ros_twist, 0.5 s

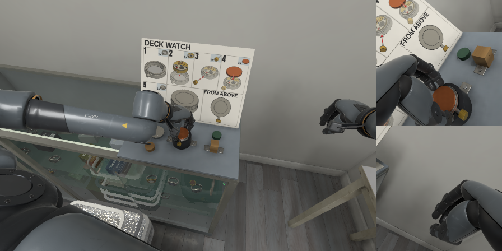R 587 -213 181, 22 1 -98, 97 8 22, 8, tips 17 34 123, 25 59 124, 6 59 125, -14 59 121. L 499 205 63, 0 -1 -100, -95 31 0, 50, tips 16 -12 124, 26 -77 125, 6 -78 125, -13 -42 57. Base. Head 22 50. Camera 122 29 590, 60 24 -77, 37 -93 0

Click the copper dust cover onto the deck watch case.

right_twist: {linear: {x: 0.000, y: 0.000, z: 0.000}, angular: {x: 0.00, y: 0.00, z: 0.00}}
right_gripper: {position: 0.009}
right_thumb: {thumb_x: 0.000, thumb_y: 0.000, thumb_z: 0.000}
right_index: {index_x: 0.000, index_y: 0.000, index_z: 0.000}
right_middle: {middle_x: 0.000, middle_y: 0.000, middle_z: 0.000}
right_ring: {ring_x: 0.000, ring_y: 0.000, ring_z: 0.000}
left_twist: {linear: {x: 0.000, y: 0.001, z: 0.013}, angular: {x: 0.00, y: 0.00, z: 0.00}}
left_gripper: {position: 0.058}
left_thumb: {thumb_x: 0.000, thumb_y: 0.004, thumb_z: 0.000}
left_index: {index_x: 0.002, index_y: -0.011, index_z: 0.000}
left_middle: {middle_x: 0.000, middle_y: -0.011, middle_z: 0.000}
left_ring: {ring_x: 0.000, ring_y: 0.002, ring_z: 0.016}
cmd_vel: {linear: {x: 0.000, y: 0.000}, angular: {z: 0.000}}
head: {pan: 0.00, tilt: 0.00}
